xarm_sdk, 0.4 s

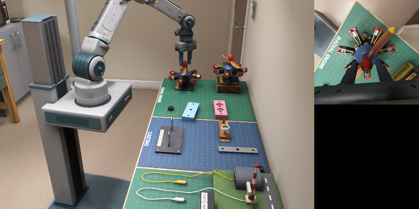R 402 427 943, 0 0 -100, 65 76 -1, 43. Base. Camera 692 -1147 1530, -24 85 -47, 96 27 -1
arm.set_servo_cartesian([402.1, 426.9, 943.0, -179.6, 0.0, 139.3])
arm.set_gripper_position(330)
base.move(0.0, 0.0, 0.0)

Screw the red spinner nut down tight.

arm.set_servo_cartesian([401.9, 427.1, 938.8, -180.3, -0.1, 139.3])
arm.set_gripper_position(0)
base.move(-0.2, 0.0, 0.0)
